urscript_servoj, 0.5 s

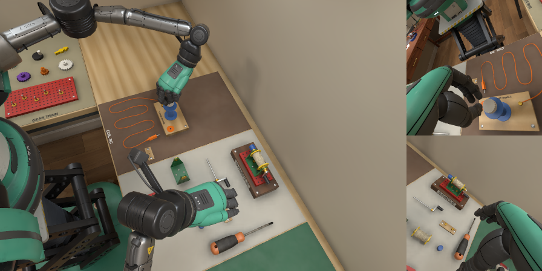R joints 42 72 -12 136 67 -93 47, 422 -262 229, 0 0 -100, 100 0 0, 96, tips 15 -12 123, 21 106 124, 4 106 125, -13 107 122, -28 104 102. L joints 100 22 -97 60 127 -107 -121, 502 112 129, -1 0 -100, 95 31 -1, 5, tips 15 -38 123, 24 -58 124, 6 -59 124, -10 -41 60, -21 -40 55. Torso joints 239. Base. Camera 330 -374 785, 27 42 -87, 89 -45 6
servoj([0.7267, 1.2633, -0.2057, 2.3715, 1.1762, -1.6189, 0.8150]) # right
rq_move(0) # right
set_thumb([0.015, -0.012, 0.123]) # right
set_index([0.021, 0.106, 0.124]) # right
set_middle([0.004, 0.106, 0.125]) # right
set_ring([-0.013, 0.107, 0.122]) # right
set_little([-0.028, 0.104, 0.102]) # right
servoj([1.7495, 0.3885, -1.6988, 1.0427, 2.2149, -1.8638, -2.1091]) # left
rq_move(241) # left
set_thumb([0.015, -0.038, 0.123]) # left
set_index([0.024, -0.058, 0.124]) # left
set_middle([0.006, -0.059, 0.124]) # left
set_ring([-0.010, -0.041, 0.060]) # left
set_little([-0.021, -0.040, 0.055]) # left
set_torso([0.239])
set_base([0.000, 0.000, 0.0000])

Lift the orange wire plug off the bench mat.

servoj([1.7563, 0.4202, -1.6809, 1.0684, 2.2357, -1.8367, -2.0257]) # left
rq_move(200) # left
set_thumb([0.015, -0.029, 0.124]) # left
set_index([0.024, -0.065, 0.126]) # left
set_middle([0.006, -0.065, 0.126]) # left
set_ring([-0.010, -0.040, 0.066]) # left
set_little([-0.021, -0.039, 0.059]) # left
set_base([0.000, 0.000, -0.0007])
